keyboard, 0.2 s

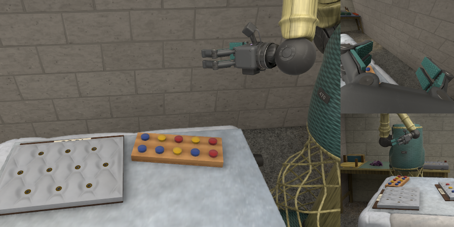R 137 344 752, -65 30 70, 75 10 65, 112. Camera 681, 0 60 80, 100 0 0

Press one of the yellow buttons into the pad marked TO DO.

-
